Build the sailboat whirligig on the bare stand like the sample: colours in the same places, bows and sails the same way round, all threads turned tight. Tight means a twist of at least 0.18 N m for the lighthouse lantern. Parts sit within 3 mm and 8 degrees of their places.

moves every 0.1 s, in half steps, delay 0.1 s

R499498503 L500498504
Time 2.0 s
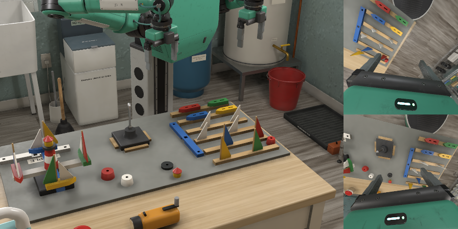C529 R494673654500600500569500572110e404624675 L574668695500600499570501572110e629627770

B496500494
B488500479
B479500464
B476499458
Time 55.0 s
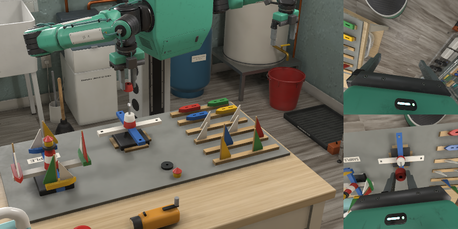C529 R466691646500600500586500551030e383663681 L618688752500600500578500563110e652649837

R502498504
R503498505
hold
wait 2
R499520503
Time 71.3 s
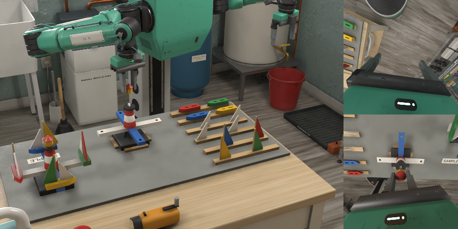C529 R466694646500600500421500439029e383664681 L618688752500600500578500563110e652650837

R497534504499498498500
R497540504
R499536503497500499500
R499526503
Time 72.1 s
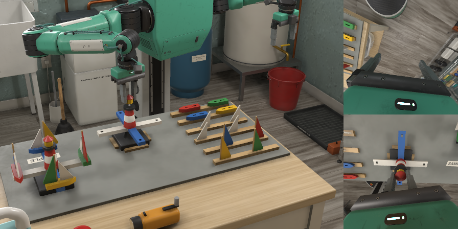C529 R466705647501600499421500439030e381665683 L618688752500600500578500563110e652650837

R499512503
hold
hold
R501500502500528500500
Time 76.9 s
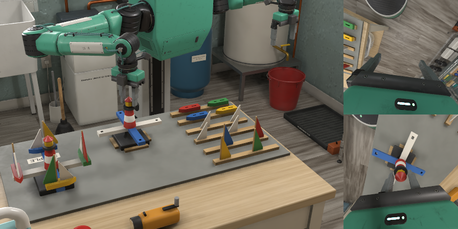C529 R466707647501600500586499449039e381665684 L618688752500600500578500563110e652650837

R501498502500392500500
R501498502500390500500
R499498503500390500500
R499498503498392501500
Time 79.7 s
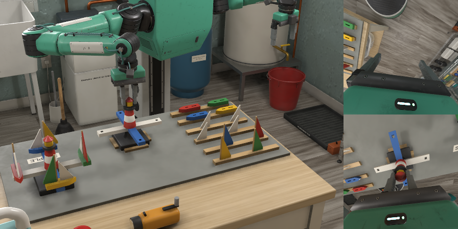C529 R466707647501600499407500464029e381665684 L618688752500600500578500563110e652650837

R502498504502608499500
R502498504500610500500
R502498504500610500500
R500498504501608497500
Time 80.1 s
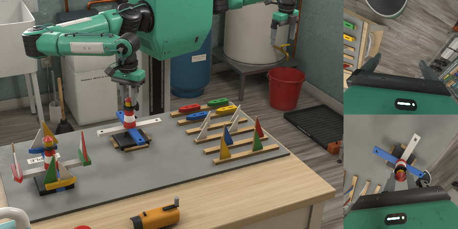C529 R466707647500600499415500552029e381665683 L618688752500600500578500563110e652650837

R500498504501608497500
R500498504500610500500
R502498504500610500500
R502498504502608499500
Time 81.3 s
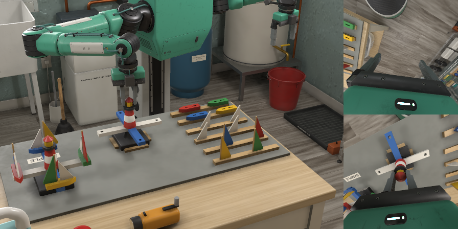C529 R466707647500600500599500513029e381665683 L618688752500600500578500563110e652650837

R501498502499610498500
R501498502501608497500
R501498502501608497500
R501498502499610498500
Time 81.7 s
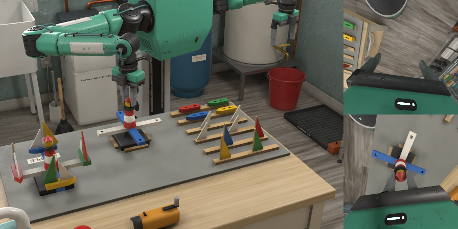C529 R466707647501600500583499445029e381665683 L618688752500600500578500563110e652650837

R501498502499610498500
R501498502499600498500
R501498502500582500500
R501498502500554500500
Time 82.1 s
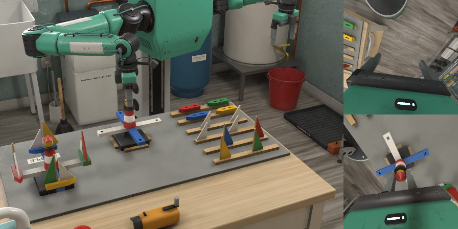C529 R466707647501600500511500401029e381665684 L618688752500600500578500563110e652650837

R501498502499524498500
hold
hold
R499498503498500501510
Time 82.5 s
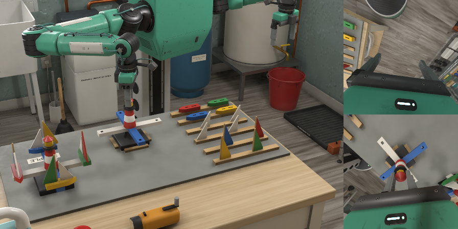C529 R466707647501600500494500400029e381664684 L618688752500600500578500563110e652650837

hold
hold
hold
R499498503500494500500
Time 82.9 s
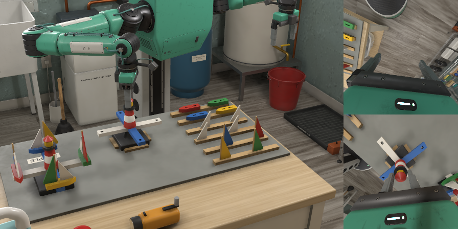C529 R467707647501600499494499400039e381664684 L618688752500600500578500563110e652650837

R499498503500472500500
R499498503500446500500
R499498503500420500500
R499498503500400500500
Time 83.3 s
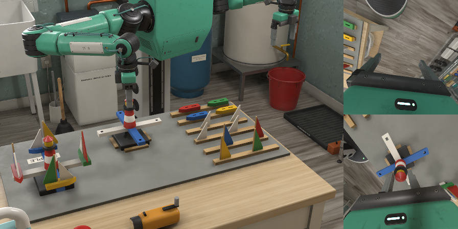C529 R466707647501600499522499403039e381664684 L618688752500600500578500563110e652650837

R501498502498392501500
R501498502498392501500
R499498503500392500500
R499498503500390500500
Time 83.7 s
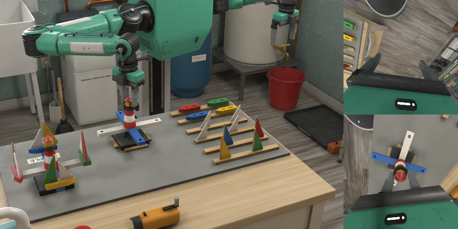C529 R467707647501600499586499448039e381664684 L618688752500600500578500563110e652650837

R499498503498390501500
R499498503498392501500
R499498503500392500500
R499498503501392502500
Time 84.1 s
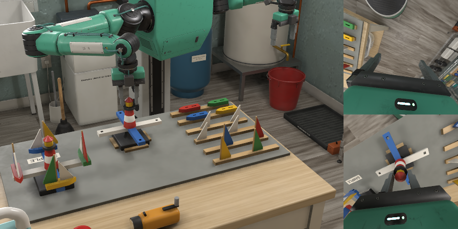C529 R467707647501600500596499528039e381664684 L618688752500600500578500563110e652650837

R499498503498390501500
R501498502498390501500
R499498503498392501500
R499498503500392500500
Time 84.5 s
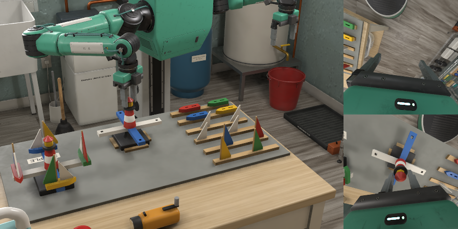C529 R466707647501600500554500584039e381665684 L618688752500600500578500563110e652650837

R499498503500392500500
R499498503498390501500
R501498502498390501500
R501498502500392500500
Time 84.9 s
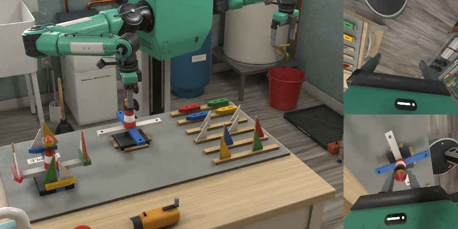C529 R466707647500600500475500597039e381665684 L618688752500600500578500563110e652650837

R499498503500392500500
R499498503498390501500
R499498503498390501500
R499498503500392500500
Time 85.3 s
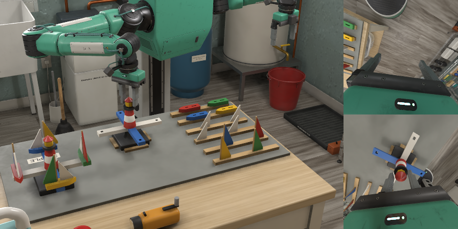C529 R467707647500600499408501538039e381665683 L618688752500600500578500563110e652650837

R499498503500392500500
R499498503498394501500
R499498503498410501500
R499498503500430500460
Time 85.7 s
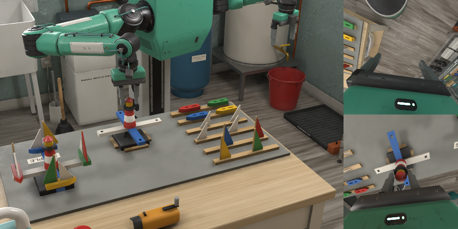C529 R466707647500600499408500461039e381665684 L618688752500600500578500563110e652650837

R499498503500460500500
hold
hold
R501498502500504500500
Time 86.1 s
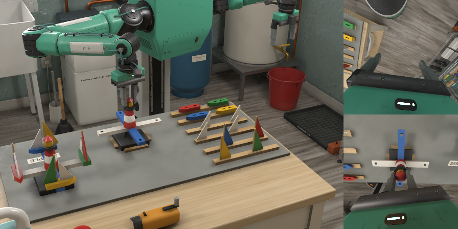C529 R466707647500600499420500440030e381665684 L618688752500600500578500563110e652650837

R501498502499528498500
R501498502499556498500
R501498502500582500500
R501498502502600499500
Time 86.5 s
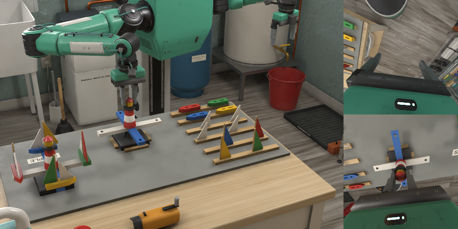C529 R466707647500600499406500465029e381664684 L618688752500600500578500563110e652650837

R501498502501608497500
R501498502499608498500
R499498503499608498500
R499498503499610498500
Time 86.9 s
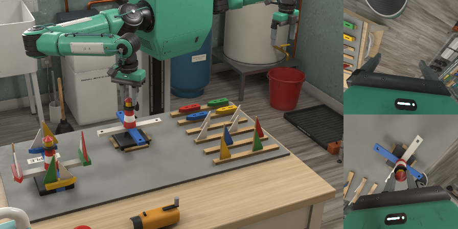C529 R466708647500600499410500543029e381665683 L618688752500600500578500563110e652650837

R499498503499610498500
R499498503499608498500
R499498503499608498500
R499498503499610498500
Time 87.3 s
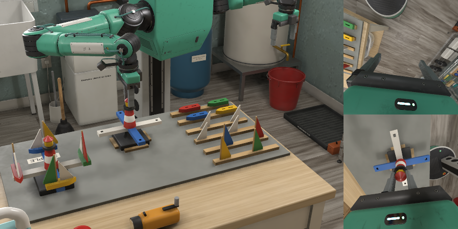C529 R466708647500600500470500595029e381665683 L618688752500600500578500563110e652650837

R499498503499610498500
R499498503500608500500
R499498503500608500500
R500498504500610500500
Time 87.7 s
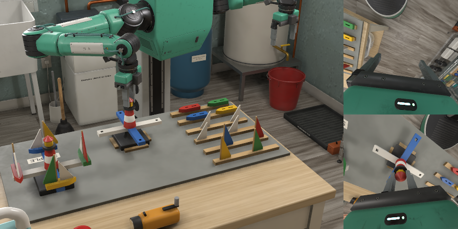C529 R466708647500600500540500592029e381665683 L618688752500600500578500563110e652650837

R500498504500610500500
R500498504499608498500
R500498504501608497500
R500498504501608497500
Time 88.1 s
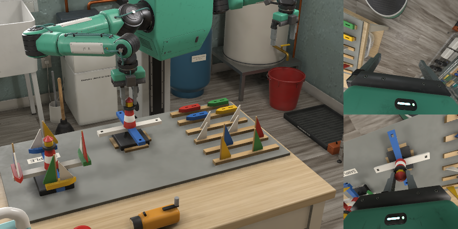C529 R466708646501600499597500523029e381665684 L618688752500600500578500563110e652650837

R500498504501608497500
R500498504501610497500
R500498504501610497500
R500498504501608497500
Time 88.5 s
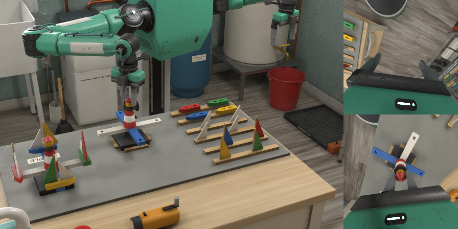C529 R466708646501600500583499444029e381664684 L618688752500600500578500563110e652650837

R502498504499608498500
R502498504499606498500
R502498504499590498500
R502498504500570500500
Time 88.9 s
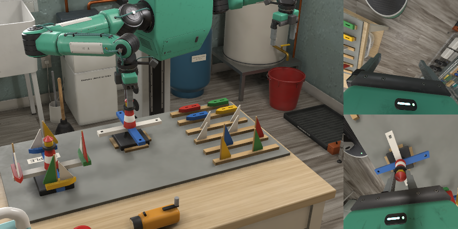C529 R466708647501600500527499404029e381664684 L618688752500600500578500563110e652650837

R502498504500540500500
hold
hold
R502498504500500500510
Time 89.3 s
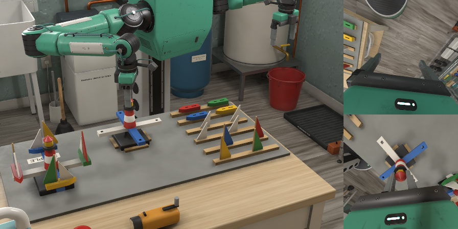C529 R466708647501600499494499400029e381664684 L618688752500600500578500563110e652650837

hold
hold
R499498503
R499498503499494498500
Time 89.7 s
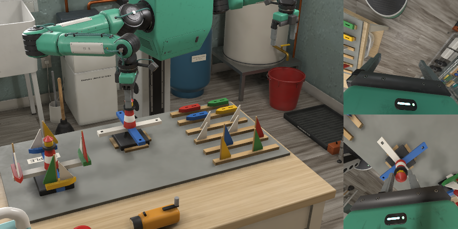C529 R467708647501600499494500400039e381665684 L618688752500600500578500563110e652650837

R499498503500472500500
R499498503500446500500
R498498501498420501500
R499498503498400501500
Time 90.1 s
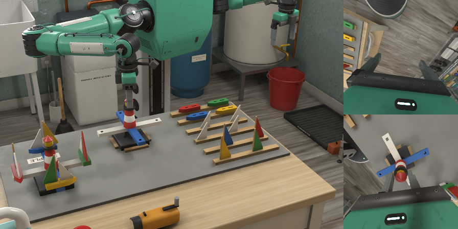C529 R467708647501600500522499403039e381664684 L618688752500600500578500563110e652650837

R499498503500392500500
R499498503500392500500
R499498503498392501500
R499498503498392501500
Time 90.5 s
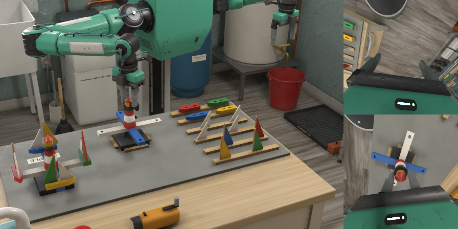C529 R467708647501600500580499440039e381664684 L618688752500600500578500563110e652650837

R499498503500392500500
R499498503500392500500
R499498503498390501500
R499498503498390501500
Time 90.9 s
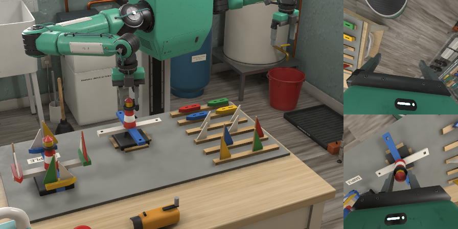C529 R466708647501600500596499527039e381664684 L618688752500600500578500563110e652650837

R499498503499392503500
R499498503501392502500
R499498503500392500500
R499498503500392500500
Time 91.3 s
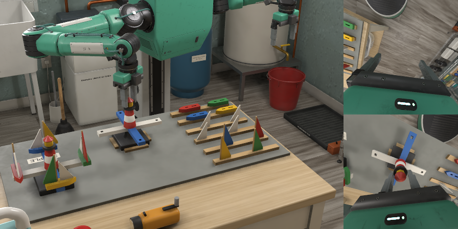C529 R466708647500600500546500589039e381665683 L618688752500600500578500563110e652650837

R499498503498392501500
R500500500498392501500
R500498500500392500500
R499498503500390500500
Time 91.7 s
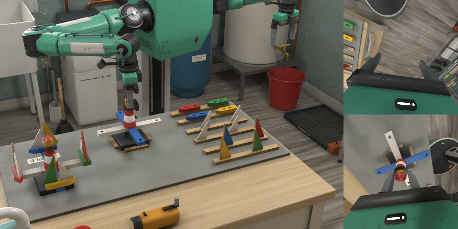C529 R466708647500600500466500594039e381665683 L618688752500600500578500563110e652650837

R499498503498390501500
R499498503498392501500
R499498503500392500500
R499498503500392500500
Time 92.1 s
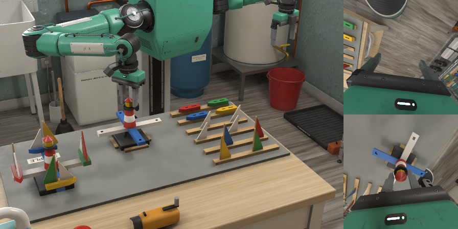C529 R466708647500600499408500540039e381665683 L618688752500600500578500563110e652650837

R499498503500392500500
R499498503500394500500
R499498503500410500500
R499498503498430501461
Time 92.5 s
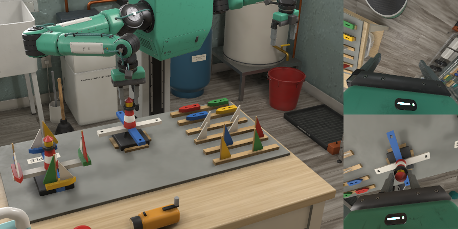C529 R466708647501600500407500462039e381665684 L618688752500600500578500563110e652650837

R499498503498460501500
hold
hold
R500498504500506500500
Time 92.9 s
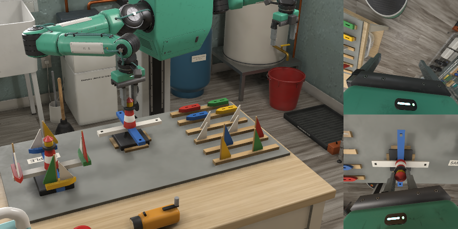C529 R466708647500600499419500441029e381664684 L618688752500600500578500563110e652650837

R500498504499528498500
R500498504499554498500
R500498504502580499500
R500498504502600499500
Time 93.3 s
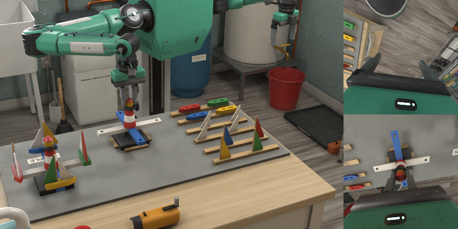C529 R466708647500600499406500466029e381664684 L618688752500600500578500563110e652650837

R500498504501608497500
R502498504501608497500
R500498504499608498500
R500498504499608498500
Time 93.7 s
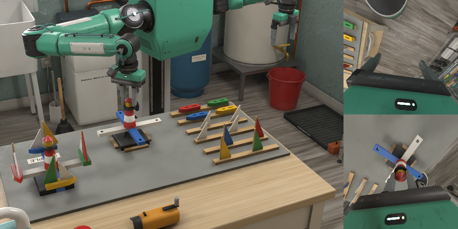C529 R466708647500600499406500535029e381665684 L618688752500600500578500563110e652650837

R500498504501608497500
R500498504501610497500
R500498504499610498500
R500498504500608500500
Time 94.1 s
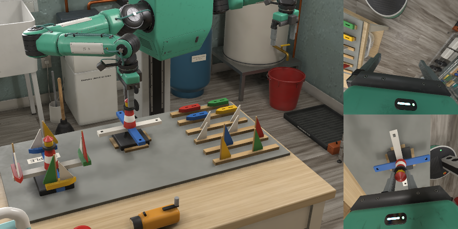C529 R466708647500600500461500592029e381665684 L618688752500600500578500563110e652650837

R500498504500608500500
R500498504500608500500
R500498504499608498500
R500498504499610498500
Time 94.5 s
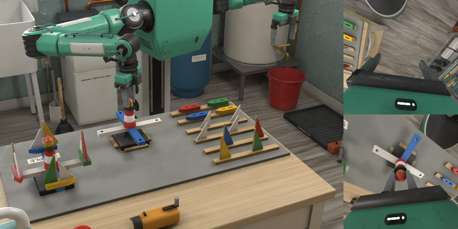C529 R466708647500600500550500587029e381665683 L618688752500600500578500563110e652650837

R500498504502610499500
R500498504502608499500
R500498504502608499500
R500498504501608497500
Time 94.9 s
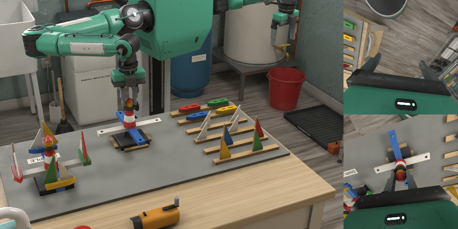C529 R466708647500600500597500523029e381665684 L618688752500600500578500563110e652650837

R500498504499608498500
R500498504499608498500
R500498504501610497500
R502498504501610497500
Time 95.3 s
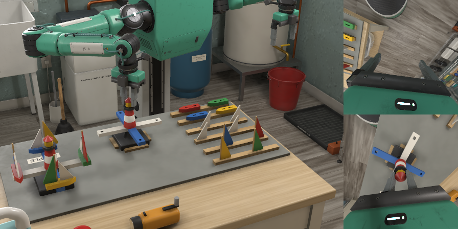C529 R466708647500600500583500445029e381664684 L618688752500600500578500563110e652650837

R502498504499608498500
R502498504499604498500
R500498504499590498500
R500498504499570498500
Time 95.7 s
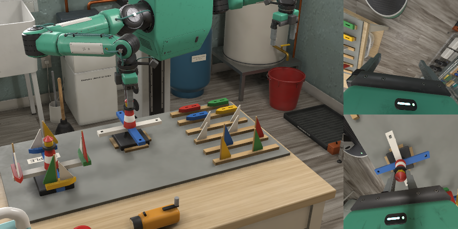C529 R466708647501600500528500404029e381664684 L618688752500600500578500563110e652650837

R500498504500540500500
hold
hold
hold
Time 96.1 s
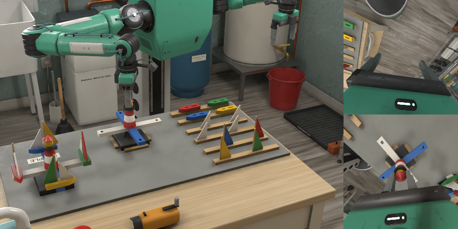C529 R466708647501600500494500400029e381664684 L618688752500600500578500563110e652650837

R502498504500500500510
hold
R499498503
hold
R498498501500484500500
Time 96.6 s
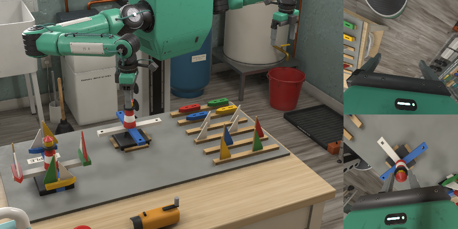C529 R467708647501600500494500400039e381664684 L618688752500600500578500563110e652650837

R499498503498460501500
R499498503498432501500
R499498503500408500500
R499498503500396500500
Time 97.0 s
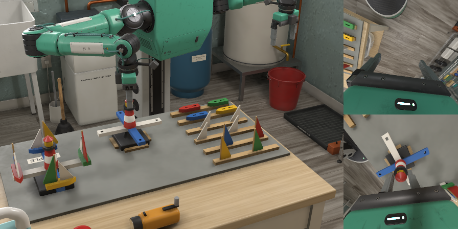C529 R467708647501600499515499401039e381664684 L618688752500600500578500563110e652650837

R499498503500394500500
R499498503500392500500
R499498503500392500500
R499498503498392501500
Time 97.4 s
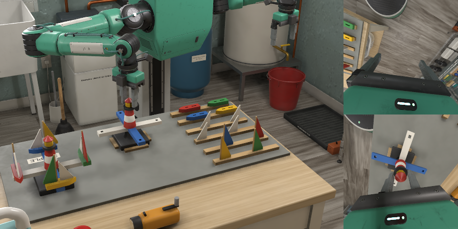C529 R466708647501600500580499440039e381664684 L618688752500600500578500563110e652650837

R499498503498392501500
R499498503500392500500
R499498503500392500500
R499498503498392501500
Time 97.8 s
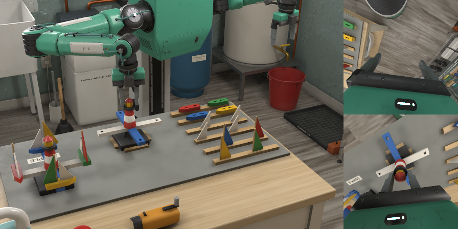C529 R466708647501600500596499527039e381664684 L618688752500600500578500563110e652650837

R499498503498392501500
R499498503500392500500
R498498501500392500500
R498498501498392501500
